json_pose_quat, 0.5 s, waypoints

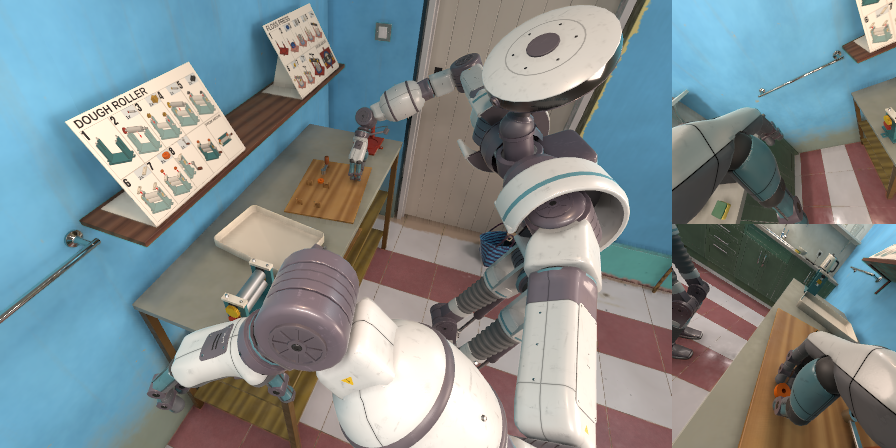R 428 -631 831, 0 0 -100, 43 90 0, 20, tips 22 36 153, 34 76 154, 9 77 155. L 656 565 1295, 0 0 -100, -100 0 0, 119, tips 21 14 152, 30 -130 154, 6 -130 154. Base. Camera 516 785 1796, 1 -75 -67, -100 -1 0
{"right": {"position": [0.428, -0.631, 0.831], "rotation": [0.001, -0.221, -0.975, -0.001], "gripper": 0.020, "thumb": [0.022, 0.036, 0.153], "index": [0.034, 0.076, 0.154], "middle": [0.009, 0.077, 0.155]}, "left": {"position": [0.656, 0.565, 1.295], "rotation": [0.000, 0.707, -0.707, 0.000], "gripper": 0.119, "thumb": [0.021, 0.014, 0.152], "index": [0.030, -0.130, 0.154], "middle": [0.006, -0.130, 0.154]}, "base": [0.000, 0.000, 0.000]}

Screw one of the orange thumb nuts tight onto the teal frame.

{"right": {"position": [0.453, -0.585, 0.886], "rotation": [0.002, -0.224, -0.975, 0.000], "gripper": 0.005, "thumb": [0.023, 0.045, 0.151], "index": [0.033, 0.073, 0.153], "middle": [0.009, 0.072, 0.153]}, "left": {"rotation": [0.001, 0.707, -0.707, 0.001]}}
